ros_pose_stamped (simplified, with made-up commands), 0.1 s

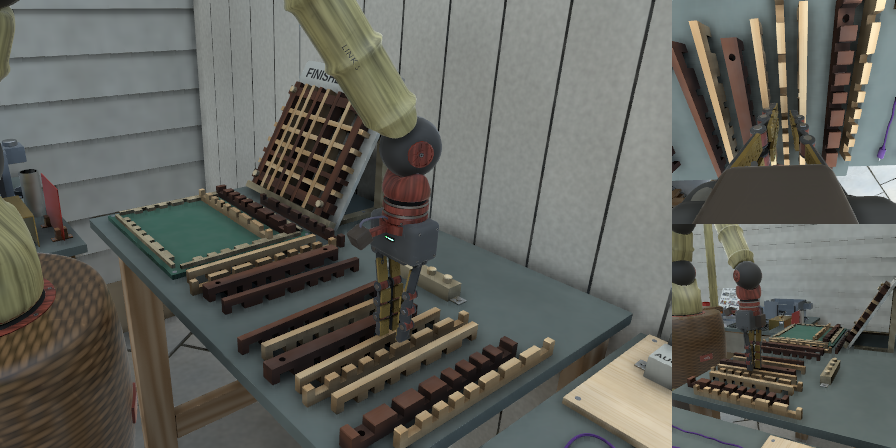R 589 -33 917, 0 0 -100, 36 -93 -1, 18. Base. Camera 277 -703 1386, 28 88 -39, 96 -29 2
pose: {position: {x: 0.5891, y: -0.0333, z: 0.9170}, orientation: {x: -0.983, y: -0.185, z: 0.001, w: 0.002}}
gripper: {position: 0.0182}
base: {forward: 0.0000, left: 0.0000, turn_left: 0.000}

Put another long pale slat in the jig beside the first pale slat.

pose: {position: {x: 0.5901, y: -0.0343, z: 0.9103}, orientation: {x: -0.983, y: -0.186, z: -0.001, w: -0.002}}
base: {forward: 0.0000, left: -0.0002, turn_left: 0.000}
